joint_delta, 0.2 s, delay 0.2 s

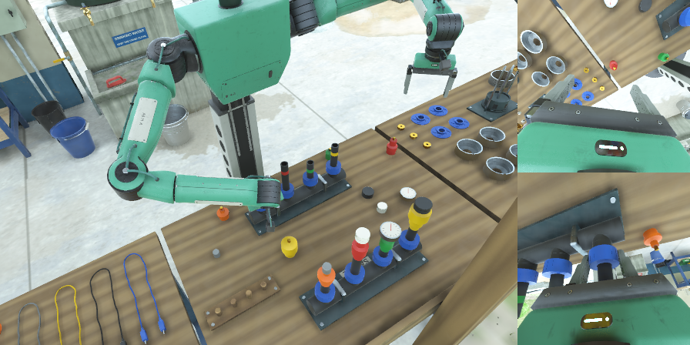R joints 66 39 -92 100 -80 87 -111, 431 -153 95, -54 9 -84, -17 -99 0, 52. L joints 122 77 -121 112 96 -88 -14, 491 455 319, 0 0 -100, -73 -69 0, 108. Torso joints 776. Base. Camera 1093 -415 983, -64 26 -72, 48 87 -11

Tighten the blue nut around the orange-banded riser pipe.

R483536519520506445588494 B500500500
